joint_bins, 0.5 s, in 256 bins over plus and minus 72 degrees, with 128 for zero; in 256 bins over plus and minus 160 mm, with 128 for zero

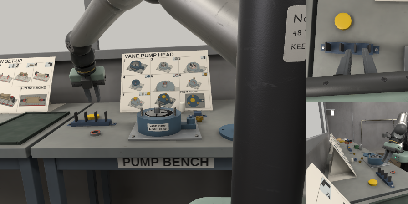R joints -57 45 -11 67 -17 48 53, 549 512 113, 49 5 -87, 12 -99 1, 21. Torso joints 477. Camera -237 225 272, 97 9 -22, 8 -100 -4

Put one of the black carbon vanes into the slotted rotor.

126 164 126 65 130 158 138 49 128
